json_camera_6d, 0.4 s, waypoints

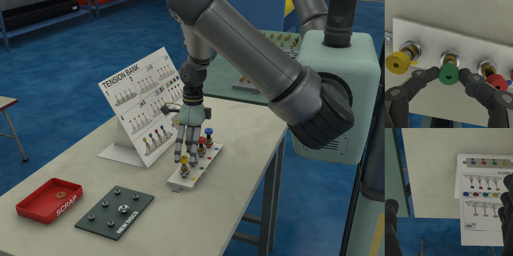R 21 -335 1509, 1 89 46, -30 44 -85, 126, tips 0 -75 145, 23 74 147, 0 74 147, -23 74 147. L 1 57 1231, 0 90 43, 26 -41 87, 21, tips 0 20 145, 23 -87 140, 0 -18 147, -23 -93 137. Base. Camera 701, -1 -89 -46
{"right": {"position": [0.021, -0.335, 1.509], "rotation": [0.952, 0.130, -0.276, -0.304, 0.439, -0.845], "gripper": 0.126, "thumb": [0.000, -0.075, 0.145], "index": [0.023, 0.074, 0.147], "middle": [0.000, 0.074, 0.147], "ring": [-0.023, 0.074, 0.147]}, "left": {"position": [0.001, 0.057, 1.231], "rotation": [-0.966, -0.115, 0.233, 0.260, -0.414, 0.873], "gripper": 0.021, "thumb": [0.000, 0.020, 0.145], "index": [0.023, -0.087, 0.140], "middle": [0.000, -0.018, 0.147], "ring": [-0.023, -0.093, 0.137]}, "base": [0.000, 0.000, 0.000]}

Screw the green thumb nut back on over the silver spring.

{"right": {"position": [0.021, -0.335, 1.509], "rotation": [0.952, 0.131, -0.275, -0.304, 0.440, -0.845], "gripper": 0.126, "thumb": [0.000, -0.075, 0.145], "index": [0.023, 0.074, 0.147], "middle": [0.000, 0.074, 0.147], "ring": [-0.023, 0.074, 0.147]}, "left": {"position": [0.002, 0.057, 1.230], "rotation": [-0.837, -0.247, 0.488, 0.547, -0.356, 0.758], "gripper": 0.006, "thumb": [0.000, 0.014, 0.143], "index": [0.023, -0.087, 0.140], "middle": [0.000, -0.009, 0.145], "ring": [-0.023, -0.093, 0.137]}, "base": [0.000, 0.000, 0.000]}
